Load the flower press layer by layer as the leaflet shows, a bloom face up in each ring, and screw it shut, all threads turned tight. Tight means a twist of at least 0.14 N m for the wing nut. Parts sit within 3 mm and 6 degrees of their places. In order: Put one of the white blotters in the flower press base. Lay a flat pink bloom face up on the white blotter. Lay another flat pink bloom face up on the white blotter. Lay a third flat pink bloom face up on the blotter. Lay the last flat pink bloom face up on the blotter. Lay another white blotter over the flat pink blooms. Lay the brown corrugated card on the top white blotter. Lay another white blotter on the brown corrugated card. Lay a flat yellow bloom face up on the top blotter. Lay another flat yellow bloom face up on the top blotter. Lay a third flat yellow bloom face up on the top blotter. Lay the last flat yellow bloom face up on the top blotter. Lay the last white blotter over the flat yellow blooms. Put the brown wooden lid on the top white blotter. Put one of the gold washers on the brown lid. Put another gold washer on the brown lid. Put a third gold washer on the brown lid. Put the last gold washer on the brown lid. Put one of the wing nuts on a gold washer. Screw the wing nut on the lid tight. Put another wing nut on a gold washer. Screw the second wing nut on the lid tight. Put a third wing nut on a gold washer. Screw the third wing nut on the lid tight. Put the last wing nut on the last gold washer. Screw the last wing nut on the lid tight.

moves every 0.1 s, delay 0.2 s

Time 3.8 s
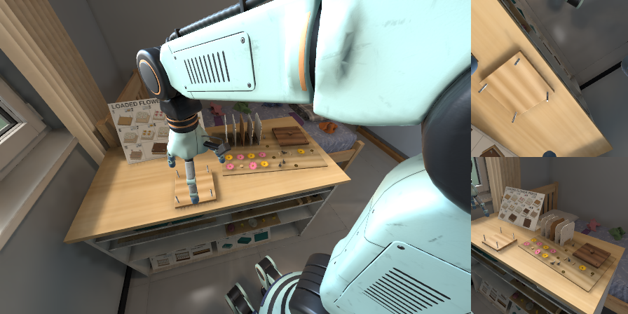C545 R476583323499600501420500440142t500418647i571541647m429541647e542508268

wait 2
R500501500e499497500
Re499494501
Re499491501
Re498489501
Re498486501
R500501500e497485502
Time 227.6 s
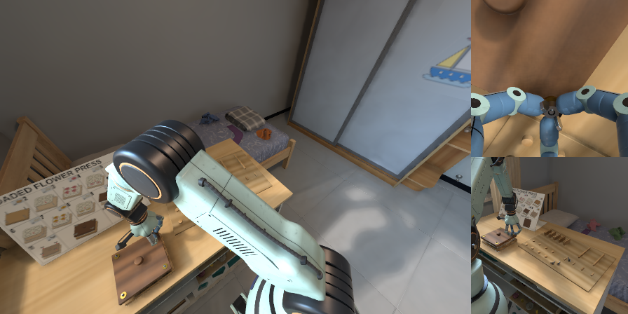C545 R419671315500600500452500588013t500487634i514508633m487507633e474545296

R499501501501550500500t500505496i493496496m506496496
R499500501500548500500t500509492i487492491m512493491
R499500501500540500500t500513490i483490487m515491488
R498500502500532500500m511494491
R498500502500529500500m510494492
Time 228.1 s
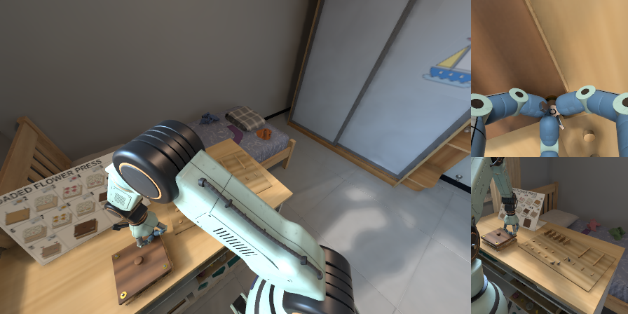C545 R419671315500600500539500592009t500489633i514507633m491505630e474545296

R498500502501527500500t500512491i482493488
R498500502501527500500i481493487m508494493
R498500502500528500500
R498499503500528500500
R498499504500526500500i479495487m505494495
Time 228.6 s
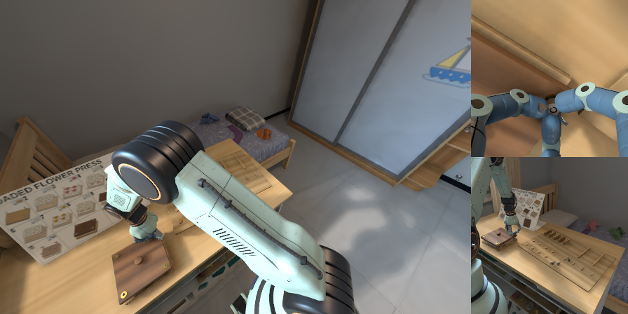C545 R419671314500600500581500559007t500490632i516505633m494506629e474545296

R498499503500517501500i479495487m507494493
Rt500509492i479494487m506495494
R500499502499500500500t500502496i483497491m500498498
R500499502499498500500t500491500i493504496m489504503
R499499502500497500500t500484501i501509499m481509505
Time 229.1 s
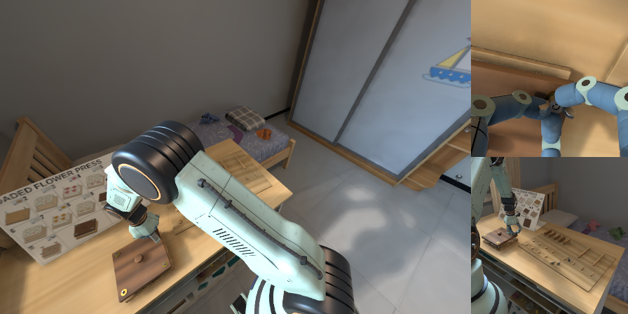C545 R418672314500600501594500533007t500492632i521502633m497504627e474545296

R498498502500497500500t500482503i503510500
Rt500483503i503509500m489506503
R500500501t500491500i502505500
Rt500499498i500502500
Rt500503498i499500500
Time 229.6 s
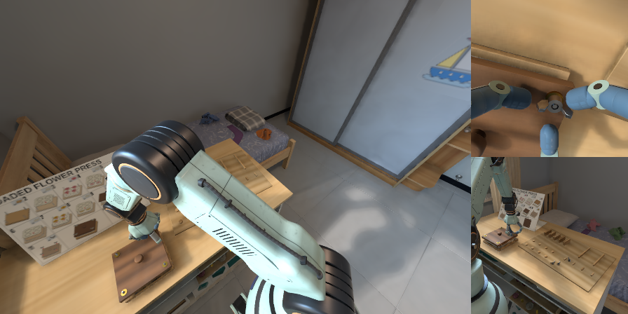C545 R418671315500600500593500537038t500471634i524513632m478513632e474545296

hold
Rt500502500
R500494500
R500483500
R507479504500494500500
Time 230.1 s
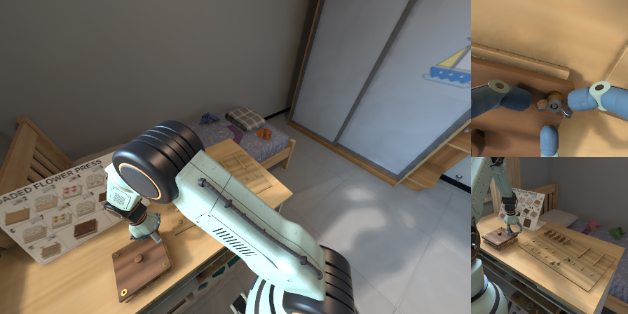C545 R419671315500600500593500537037t500473632i523514632m477513632e474545296

R520484512500484500500
R530492518499474500500
R535499522499466500500
R537504522500462500500
R538505522500461500500
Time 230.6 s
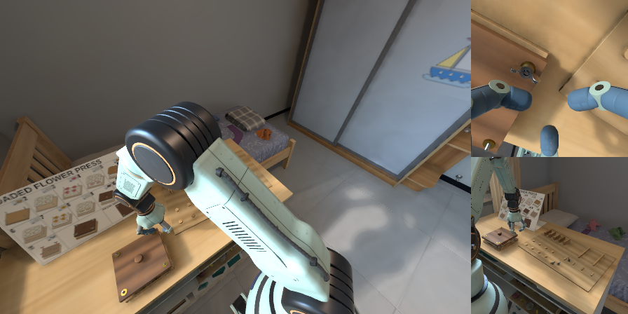C545 R428664321500600500578500562037t500474632i523514632m477513632e482538297

R538505522500460500500
R536504522500461500500
R536505521500462500500
R535505521500463499500
R535504521500463499500
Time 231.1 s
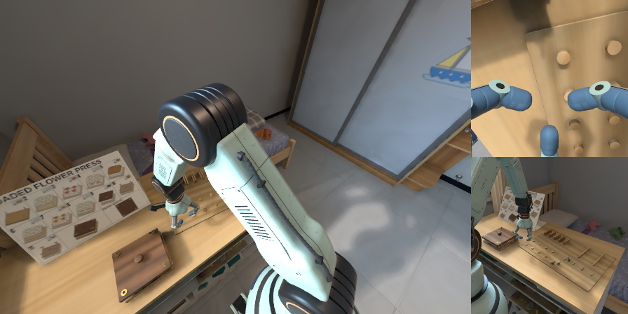C545 R449666333499600500515500599037t500474632i523514632m477513632e491534304

R535504521500463500500
R535505521500463500500
R535505521500463500500
R534504520500464500500
R533504520501464500500
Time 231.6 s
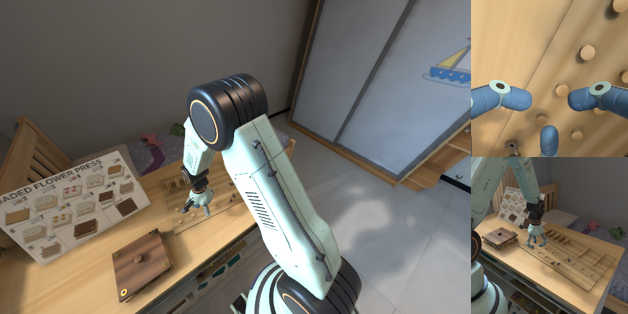C545 R468669345500600499447500585037t500474632i523514632m477513632e499533312

R534505520501463500500
R534505520500464500500
R532505519500466499500
R530505518500467499500
R523508513500473500500
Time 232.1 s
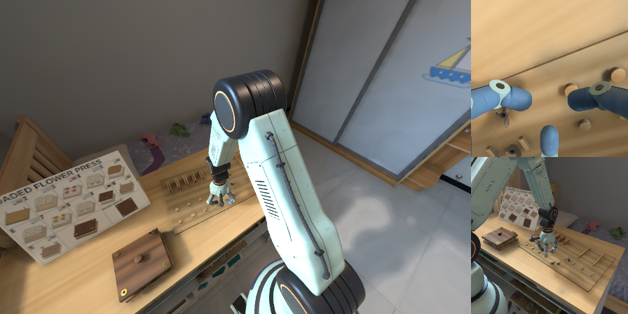C545 R487671356499600500405499532037t500474632i523514632m477513632e508533319

R514512507501480500500
R506511503501487500500
R501505501500494499500
hold
hold
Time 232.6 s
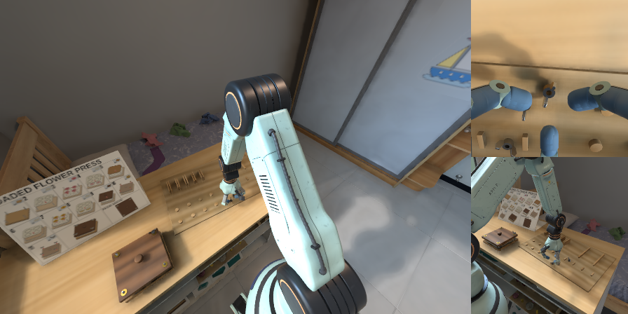C545 R496676361500600500400500493037t500474632i523514632m477513632e512537325

R500510500500497500500
R500519499500495500500
R500521500
R500516500501499501500
R500509500
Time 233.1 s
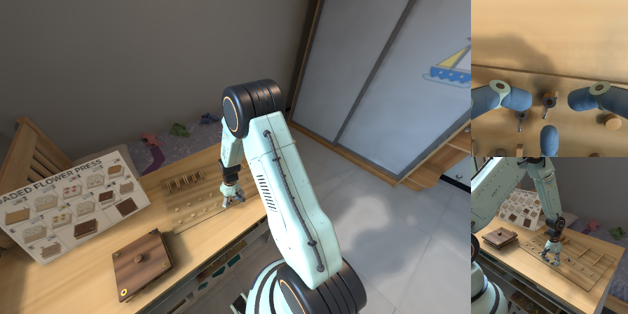C545 R496682361500600500401500488037t500474632i523514632m477513632e511540328

R500503499500500500500
hold
Rt500504501i497498501m504498501
hold
Ri496498501
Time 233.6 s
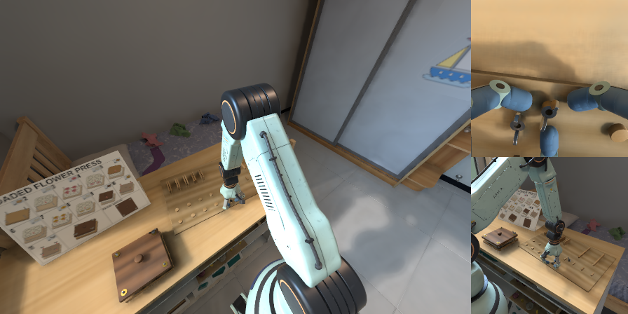C545 R496685361500600500401500488037t500474632i523513632m477513632e510543330

Rt500503500i496497500m504498500
Rt500503500i496497500m504498500
Rt500503500i496497500m504498500
Rt500503500i496498500m504498500
Rt500503501i496498501m504498501
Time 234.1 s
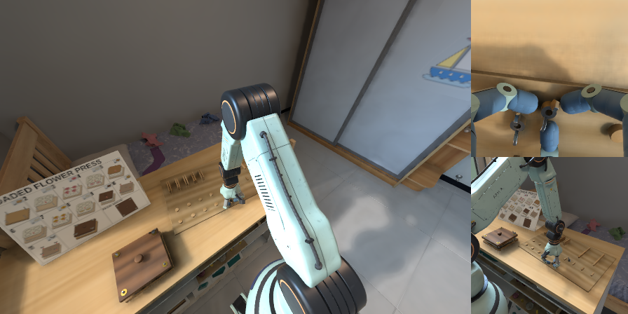C545 R496685361500600500401500488023t500480632i517510632m483510632e510543330

Rt500503501i496498501m504498501
Rt500504501i496498501m504498501
Rt500504500i496498500m504498500
Rt500499500i500499500m504497500
Rt500501499i497498498m502498498
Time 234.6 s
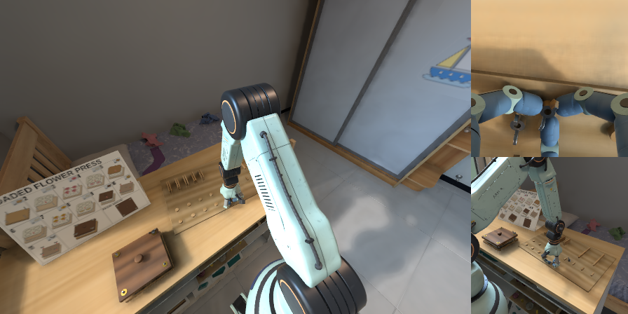C545 R496684361500600500401500488012t500484633i512507633m489507633e510543330

Rt500505497i493496495m506496495
Rt500509495i489494492m509495493
Ri489493492m509495493
Ri490493493
hold
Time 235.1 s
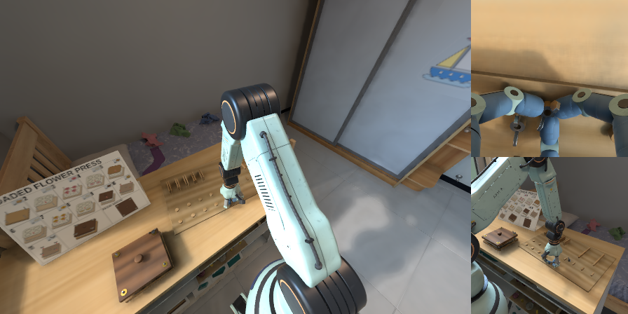C545 R496685361500600500401500488009t500485632i510507631m491505631e510543330

Ri491493493
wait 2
R500490500
R497480497500498500500
R486479484500490500500
R473485471500482500500
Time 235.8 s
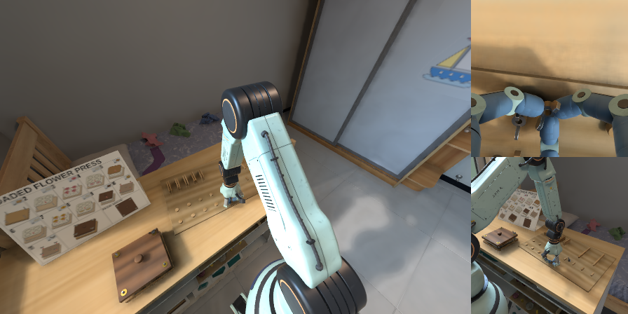C545 R495680360500600500401500486009t500485632i510506632m491505631e511539327

R464489463500475500500
R461491459499470500500
R462492458499469500500i491492493
R462492458500469500500
R460492458499468500500
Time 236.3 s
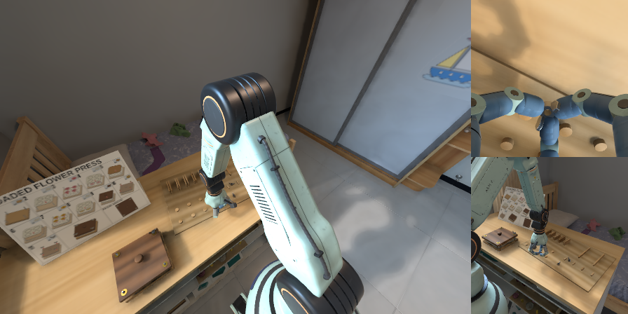C545 R477674341500600500418500442009t500485632i510506632m491505631e501533314

R461492458499469501500
R462492459499469501500
R461492458499468500500
R460492458499468500500
R461493458499469501500t500508495i492491493
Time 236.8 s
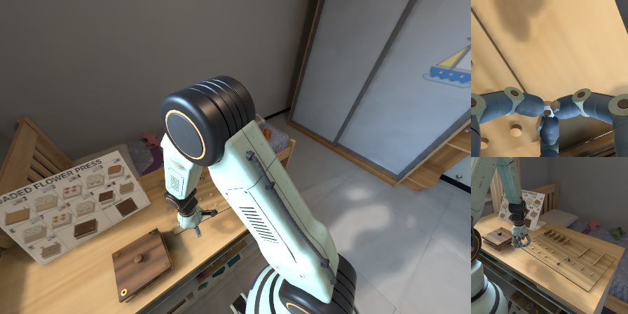C545 R458670320500600501461501408009t500485632i510506632m491505631e493531302

R461493458499469501500
R461492459499469500500
R460492458499469500500
R461492458499469501500
R461493458499468501500
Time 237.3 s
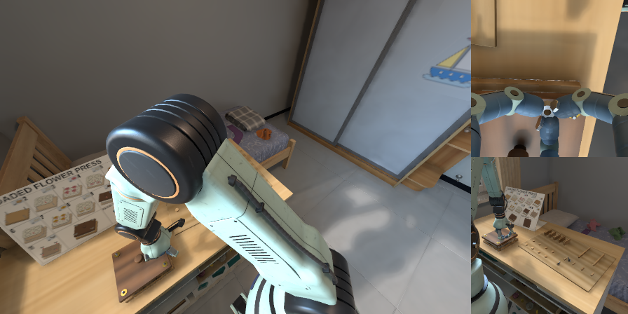C545 R436665296501600501520501402008t500485632i510506632m491505631e485531288

R461493459499469500500
R463493461499471500500
R467495465499474501500
R479503477499481501500
R489510489499487501500
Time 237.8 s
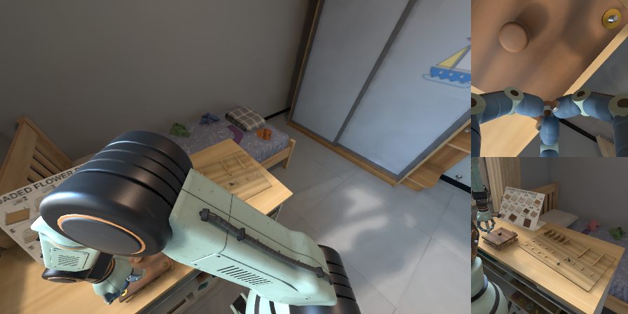C545 R415661274501600500570500429008t500485632i510506632m491505631e476536276

R495508496
R499503499500499500500
R500500500500500500500
hold
R500501501
